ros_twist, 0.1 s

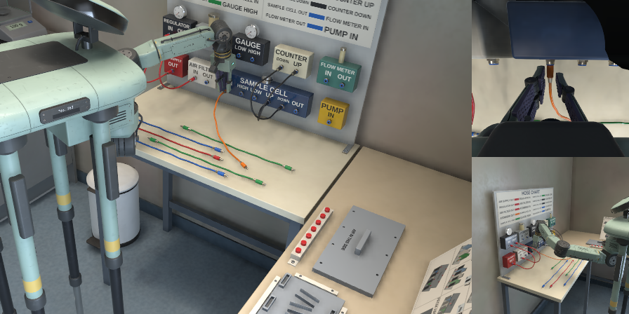R 834 167 123, 22 6 -97, 27 -96 1, 20. Base. Camera -470 -1131 984, 62 57 -54, 71 -70 8

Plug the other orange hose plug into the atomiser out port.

twist: {linear: {x: -0.043, y: -0.034, z: 0.052}, angular: {x: 0.03, y: -0.03, z: -0.20}}
gripper: {position: 0.020}
cmd_vel: {linear: {x: 0.000, y: 0.000}, angular: {z: 0.00}}
